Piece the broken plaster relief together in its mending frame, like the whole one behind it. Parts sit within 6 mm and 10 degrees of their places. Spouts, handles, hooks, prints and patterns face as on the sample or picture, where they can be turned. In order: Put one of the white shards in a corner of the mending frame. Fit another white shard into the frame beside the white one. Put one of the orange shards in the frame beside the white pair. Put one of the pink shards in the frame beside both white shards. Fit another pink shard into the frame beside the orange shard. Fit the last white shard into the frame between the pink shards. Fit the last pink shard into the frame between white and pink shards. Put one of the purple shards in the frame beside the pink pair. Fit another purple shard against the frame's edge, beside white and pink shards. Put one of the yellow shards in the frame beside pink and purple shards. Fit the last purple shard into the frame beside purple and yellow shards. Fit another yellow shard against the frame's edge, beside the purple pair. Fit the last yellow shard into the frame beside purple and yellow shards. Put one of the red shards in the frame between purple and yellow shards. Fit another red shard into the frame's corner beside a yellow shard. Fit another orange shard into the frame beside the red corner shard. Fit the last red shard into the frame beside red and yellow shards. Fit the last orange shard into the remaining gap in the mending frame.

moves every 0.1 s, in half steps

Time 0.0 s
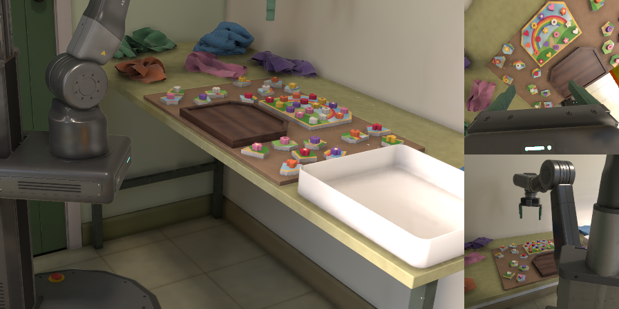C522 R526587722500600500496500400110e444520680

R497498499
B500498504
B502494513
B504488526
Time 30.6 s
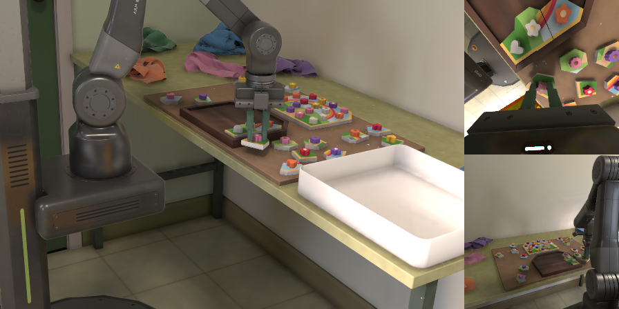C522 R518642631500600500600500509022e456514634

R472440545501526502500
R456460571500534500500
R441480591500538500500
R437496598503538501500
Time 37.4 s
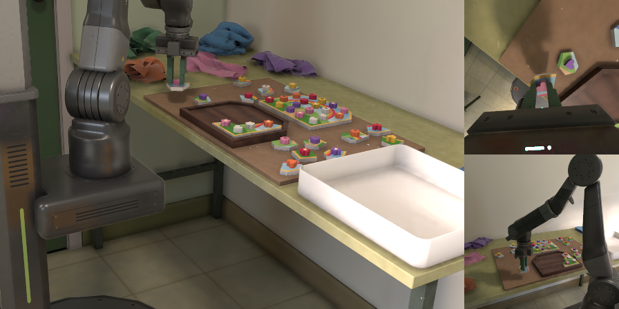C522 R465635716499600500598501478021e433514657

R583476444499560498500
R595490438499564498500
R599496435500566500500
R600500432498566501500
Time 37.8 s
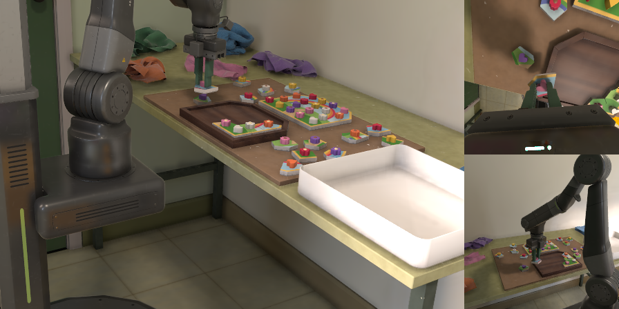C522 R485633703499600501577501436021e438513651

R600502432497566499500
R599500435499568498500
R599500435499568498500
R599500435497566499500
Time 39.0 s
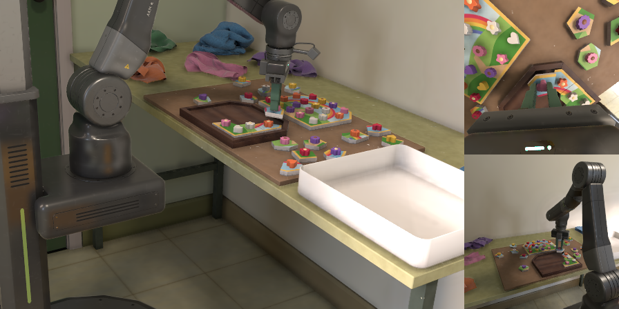C522 R530637674499600500482500402021e464519651

R497500499499500498500
hold
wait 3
R498498501
R496498501
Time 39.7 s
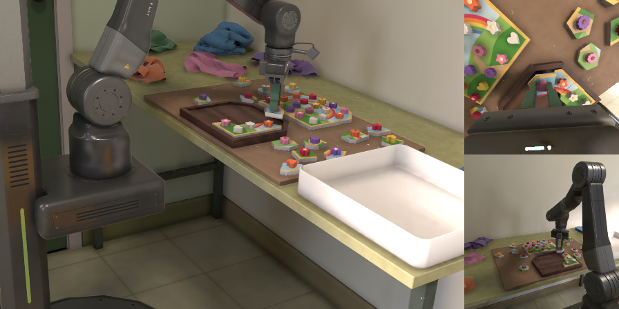C522 R530637674499600500482499402021e463519651

hold
hold
hold
R497508499
R497520499
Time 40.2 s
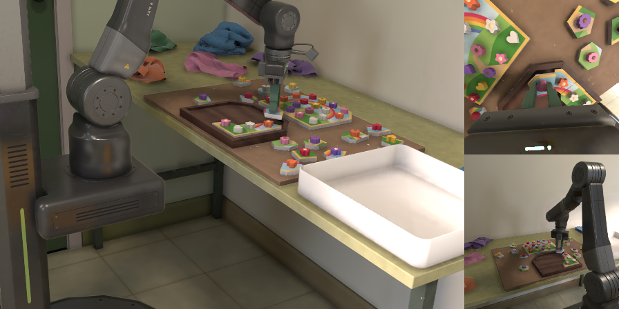C522 R529639674499600499482499402021e463519651

R500524500
R500520500
R499514498
R499510498
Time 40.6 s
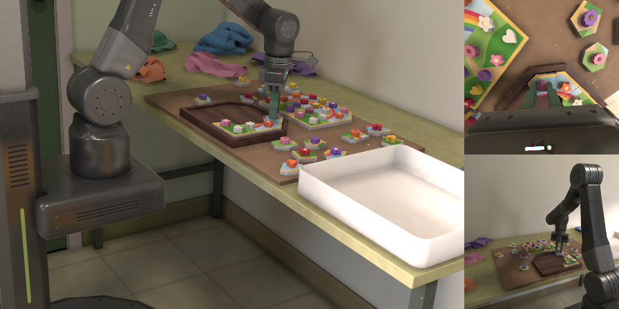C522 R530643674499600500482499402021e466521652

R499508498
R499506498500500500511
hold
hold
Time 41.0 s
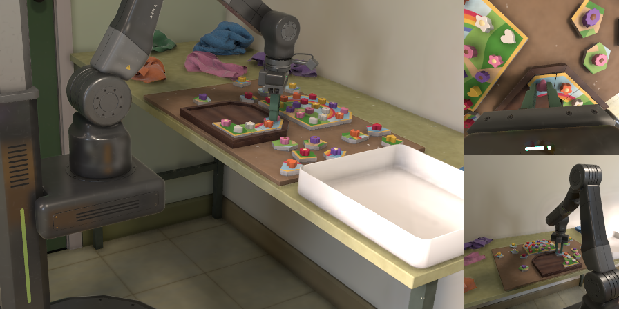C522 R530644674499600500482499402021e467521653

hold
hold
hold
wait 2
R497478503
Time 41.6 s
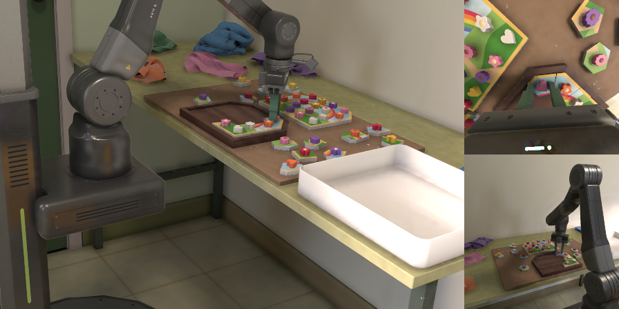C522 R530644674499600500482499402032e467521653

R498460513502498499500
R498460540502492499500
R497472570500484500500
R496486598500478500500
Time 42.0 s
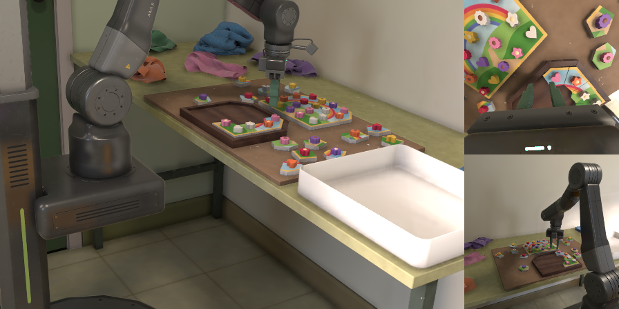C522 R530636685500600500490500400032e464520654

R496494613500476500500
R496498619500476500500
R495498621500474500500
R494498619502474499500
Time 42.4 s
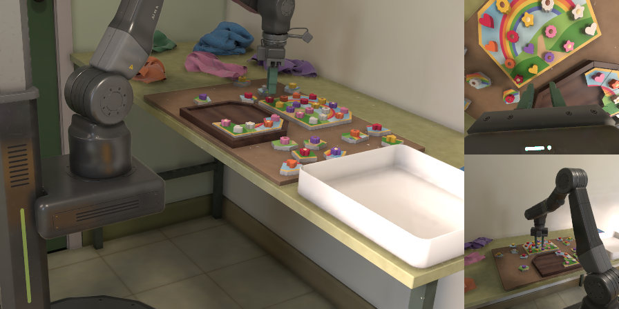C522 R529636708500600499507499400032e465525666

R496498619502474499500
R496498619502474499500
R496500619502476499500
R496506613502476499500
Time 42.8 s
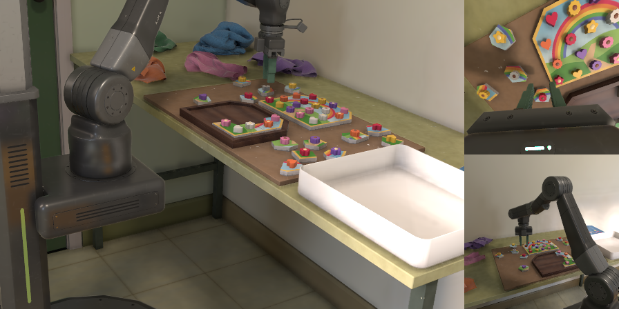C522 R528636737500600500527500404032e467533680

R495514602502478499500
R496526573500482500500
R498534540500488500500
R501522516502494499500
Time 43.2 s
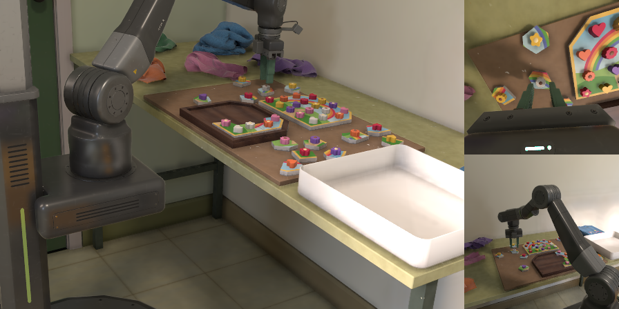C522 R528642751500600499539499408032e469543692

R499506503
hold
hold
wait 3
R501498496
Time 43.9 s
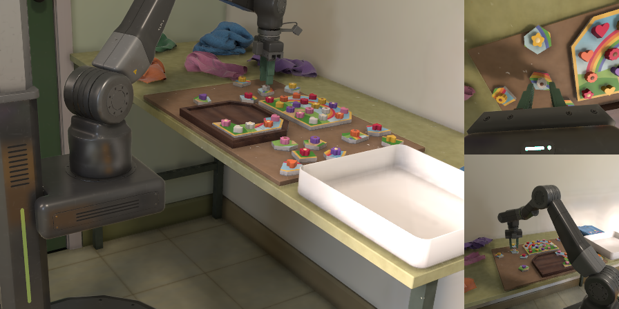C522 R528643751500600500539500408032e469543692

hold
hold
hold
R499510498
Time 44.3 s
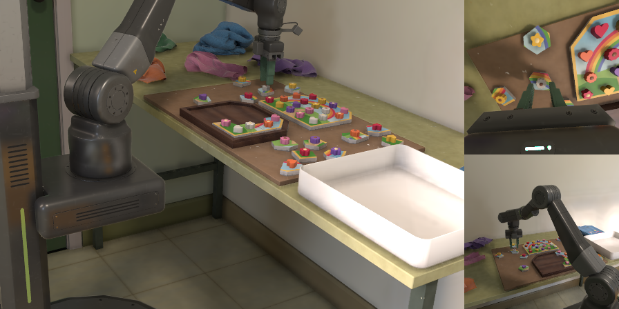C522 R528643751500600500539500408032e469543692

R499520498
R499522498
R499516498500500500480
R499510498
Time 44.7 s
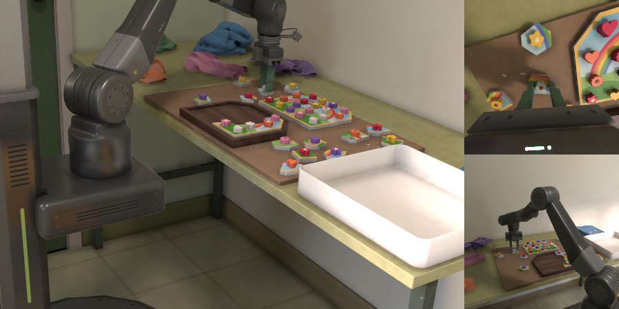C522 R528647751500600500539500408032e470544693

R499506498
hold
hold
hold
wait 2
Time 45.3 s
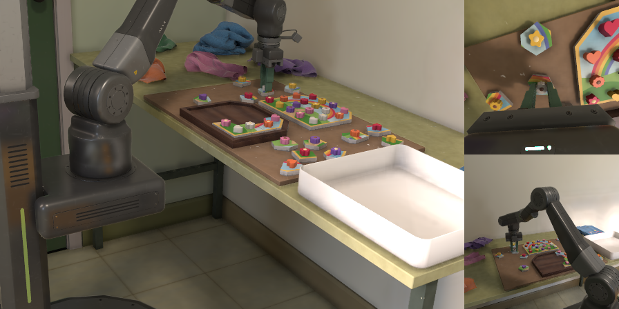C522 R528648751500600500539500408022e470545693

R499474498
R498450494
R497436478500502500500
R494440456500504500500
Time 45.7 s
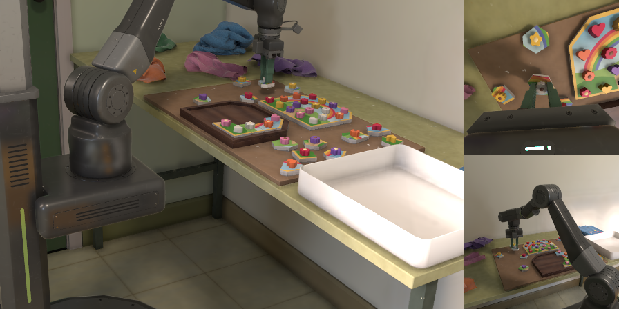C522 R528640749500600500539500408022e468541690

R491454427500504500500
R486472404500504500500
R486488391500506500500
R485494387500506500500
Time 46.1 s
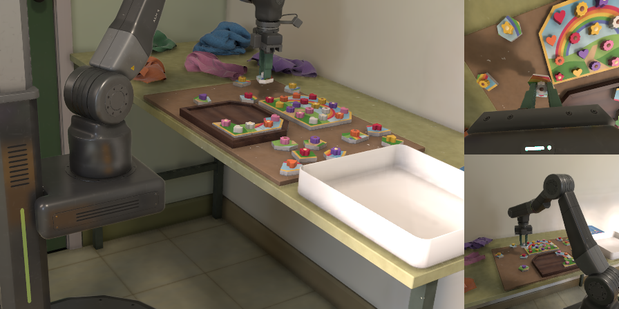C522 R525633731501600500535500406022e464530677

R485498387498506501500
R485498387498506501500
R485500387500506500500
R484498385500506500500
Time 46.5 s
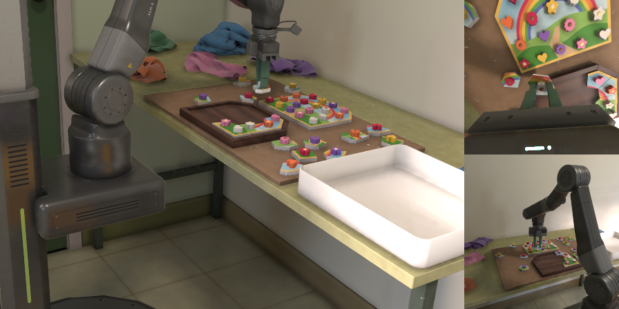C522 R523633710500600500532500405022e460522663

R484498385498504501500
R483500388498504501500
R485502394498506501500
R485506402500506500500
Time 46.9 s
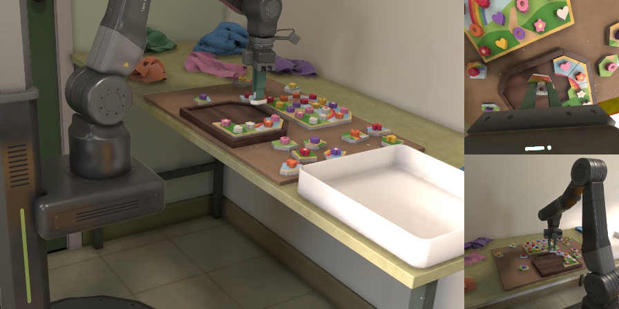C522 R519633683500600500527500404022e455516651

R489516428
R492524456498502501500
R498516480
hold
